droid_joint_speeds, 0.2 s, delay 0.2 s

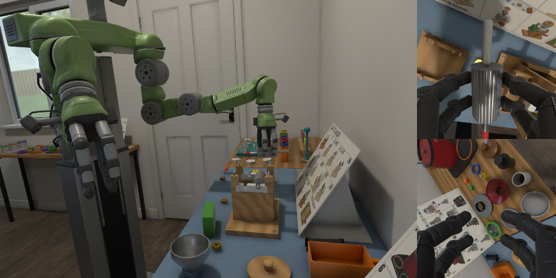R joints 29 -23 88 71 136 126 -44, 510 -429 325, 52 -28 -81, -71 39 -59, 38, tips 18 -27 147, 18 27 146, -18 27 146, -18 -27 146. L joints 14 -2 90 18 141 131 -117, 552 279 185, 6 -14 -99, 53 -83 15, 33, tips 19 24 146, 18 -25 146, -18 -25 146, -18 25 146. Torso joints 738. Base. Camera 862 -672 466, -50 84 -21, 86 50 -8

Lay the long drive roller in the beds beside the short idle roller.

[0.00, 0.00, 0.00, 0.00, 0.00, 0.00, 0.00, 0.70, 0.000, 0.000, 0.000, 0.000, 0.000, 0.000, 0.000, 0.000, 0.000, 0.000, 0.000, 0.000, -0.49, -0.58, 0.07, 0.92, -0.15, -0.16, 1.87, 0.86, 0.000, 0.000, 0.000, 0.000, 0.000, 0.000, 0.000, 0.000, 0.000, 0.000, 0.000, 0.000, 0.000, 0.000, 0.000, 0.00]
